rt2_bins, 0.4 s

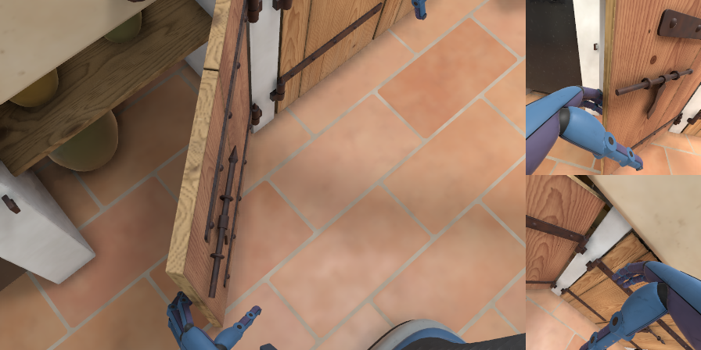R 707 -348 695, 0 0 -100, 100 0 0, 116, tips 15 -27 139, 23 111 142, 6 111 142, -11 111 137. L 526 149 445, 38 -63 -67, -86 -51 0, 100, tips 15 11 144, 22 -104 143, 6 -105 143, -10 -105 137. Camera 393 182 1427, 26 -22 -94, -65 -76 0

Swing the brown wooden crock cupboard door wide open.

0 128 129 128 128 128 128 0 128 128 128 128 128 128 128 128 128 128 128 128 72 76 128 128 127 91 140 128 115 125 128 139 127 128 137 127 128 133 129
